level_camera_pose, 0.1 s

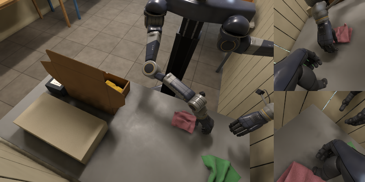R 408 835 360, -8 100 4, 91 9 -40, 24, tips 15 27 125, 21 66 125, 4 66 125, -12 67 121, -27 69 109. L 549 735 313, 0 100 0, 96 0 28, 40, tips 15 -19 124, 21 -74 125, 4 -74 125, -12 -75 122, -28 -77 110. Base. Camera 1642, 3 81 59, 100 -4 0
R602709340492600504591509460024t500500500i500500500m500500500r500500500l500500500 L637684328500600500596500528040t500500500i500500500m500500500r500500500l500500500 B500500500

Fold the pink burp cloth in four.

R602707340493600503591508460028t500496500i500504500m500504500r500504500l500504500
